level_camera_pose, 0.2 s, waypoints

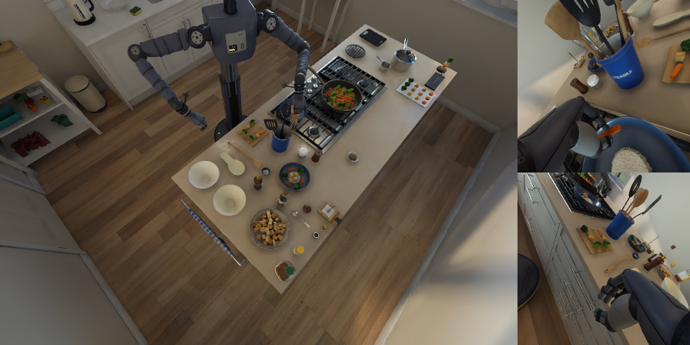R -343 1181 889, 0 100 0, 98 0 -21, 16, tips 15 31 124, 21 62 125, 4 63 125, -13 63 122, -27 65 109. L 295 1182 1019, 0 100 0, -13 0 99, 2, tips 15 -33 124, 16 -56 126, 6 -44 67, -10 -41 59, -21 -40 53. Base. Camera 2210, 3 91 42, 100 -3 0
R414795472500600500598500479016t500500500i500500500m500500500r500500500l500500500 L574796505500600500487500599002t500500500i500500500m500500500r500500500l500500500 B500500500

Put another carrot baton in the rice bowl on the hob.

R414795472500600500598500480016t500501500 L576799505500600500485500599000t502493499i501506498
